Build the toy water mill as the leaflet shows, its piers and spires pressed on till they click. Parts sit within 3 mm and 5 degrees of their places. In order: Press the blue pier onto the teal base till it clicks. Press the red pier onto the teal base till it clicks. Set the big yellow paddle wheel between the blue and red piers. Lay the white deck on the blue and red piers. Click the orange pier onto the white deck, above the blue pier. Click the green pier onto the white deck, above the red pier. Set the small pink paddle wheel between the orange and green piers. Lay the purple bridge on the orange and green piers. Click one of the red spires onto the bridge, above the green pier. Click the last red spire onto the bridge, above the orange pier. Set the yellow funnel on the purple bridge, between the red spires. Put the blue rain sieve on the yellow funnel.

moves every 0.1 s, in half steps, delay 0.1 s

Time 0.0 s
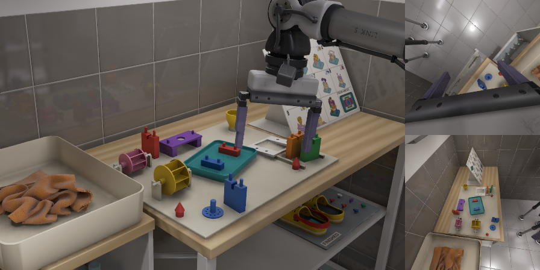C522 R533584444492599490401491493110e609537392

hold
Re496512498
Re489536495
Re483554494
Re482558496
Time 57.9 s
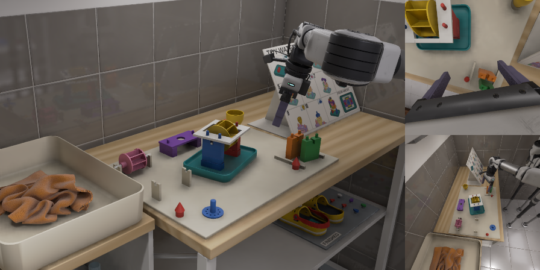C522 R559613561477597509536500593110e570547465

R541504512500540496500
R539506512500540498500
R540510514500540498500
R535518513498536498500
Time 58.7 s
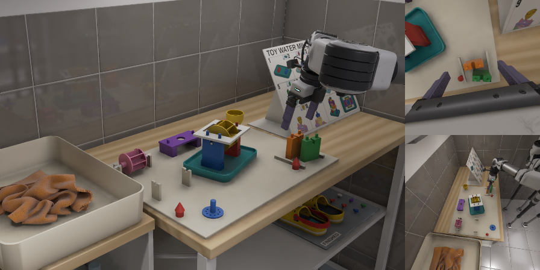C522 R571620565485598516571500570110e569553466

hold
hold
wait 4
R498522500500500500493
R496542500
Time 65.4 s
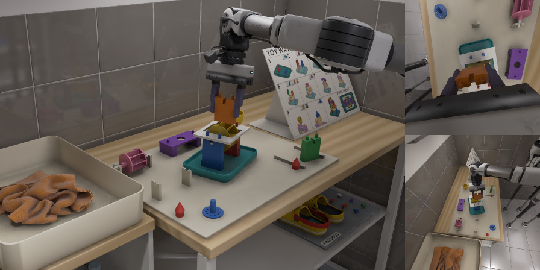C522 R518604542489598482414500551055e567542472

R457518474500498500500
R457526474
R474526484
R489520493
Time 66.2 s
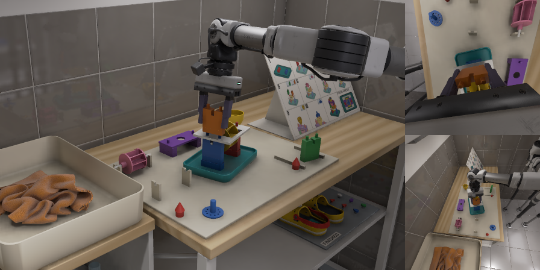C522 R511611537489598482413500550055e566546472

hold
hold
R500504500
R500510500
R500514500
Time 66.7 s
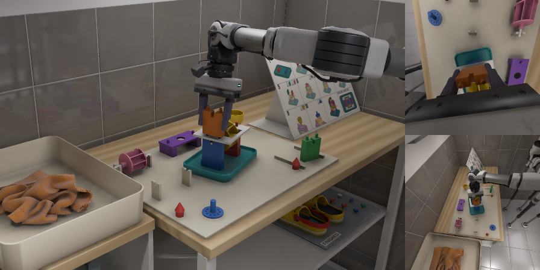C522 R510612537489598482413500550055e566547472

R500514500
R500518500
R500526500
R500532500e496522498
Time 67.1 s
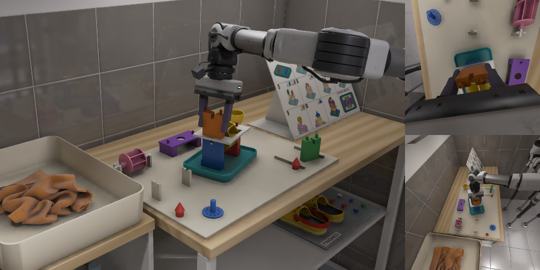C522 R511613537488598482413499550055e566547472

R500536500
hold
hold
R498524500
R498514500
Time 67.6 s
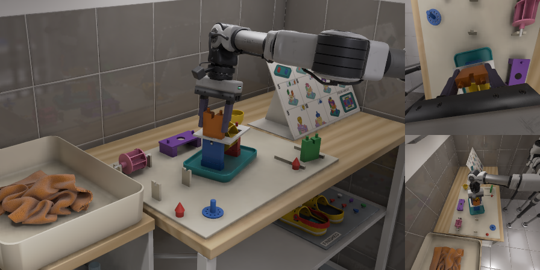C522 R511613537488598482413499550055e566548472

R498506500
R500500500
R500498500
R500496500
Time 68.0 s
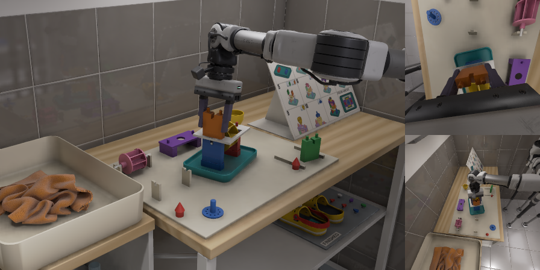C522 R511613537489598481413500550055e566548472

hold
hold
R500496500500500500511
hold
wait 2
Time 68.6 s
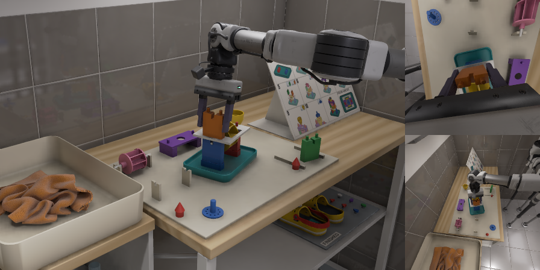C522 R511613537489598481413500550066e566548472

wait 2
R502476502
R505448506
R507416511
R515408515500502500500
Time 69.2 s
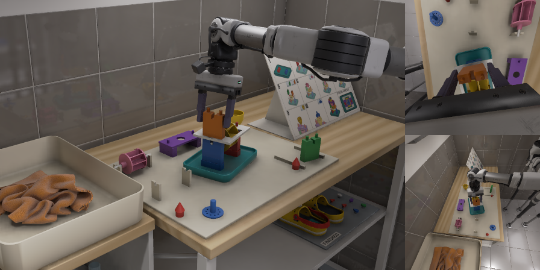C522 R511608538489598481413500550066e566545472

R542426520496506502500
R572460521492512503500
R592494521490516505500
R600512518489518507500
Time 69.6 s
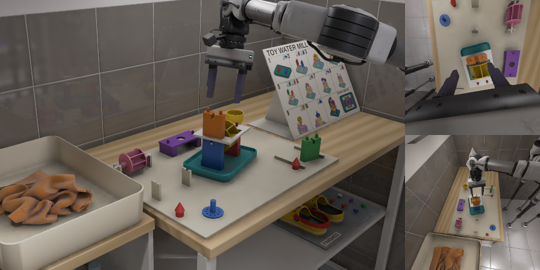C522 R519594541487597480415500553066e569537472

R602524516487520507500
R602526516487522507500e506492497
R602528516489522507500
R600528518489522509500
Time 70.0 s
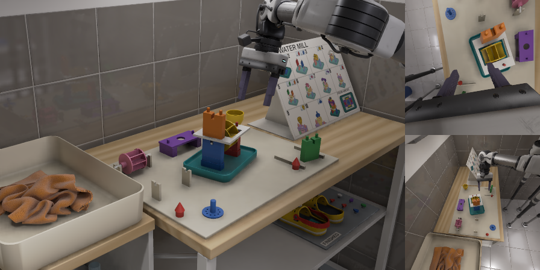C522 R541598544477594474425500566066e572533471

R601528522489522509500
R599530526489520509500
R596532533491520509500
R590534539491520509500
